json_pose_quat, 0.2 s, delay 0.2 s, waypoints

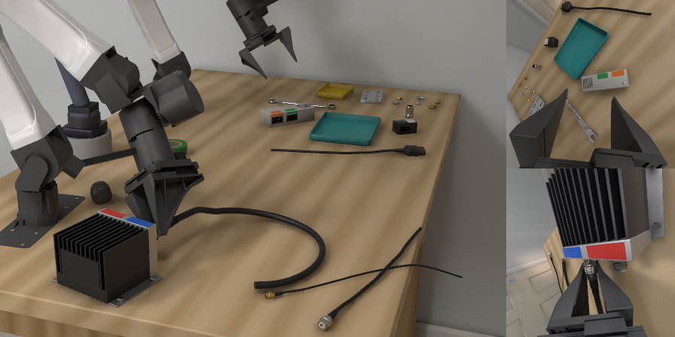R 293 -394 52, 49 -46 -74, -72 27 -64, 19. L 316 343 121, 58 -20 -79, -79 -38 -48, 75. Camera 636 -1279 510, -21 91 -36, 97 23 1
{"right": {"position": [0.293, -0.394, 0.052], "rotation": [0.092, -0.495, 0.792, -0.347], "gripper": 0.019}, "left": {"position": [0.316, 0.343, 0.121], "rotation": [0.091, -0.770, 0.549, -0.311], "gripper": 0.075}}

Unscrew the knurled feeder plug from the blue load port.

{"right": {"rotation": [-0.139, -0.571, 0.809, -0.029], "gripper": 0.015}}
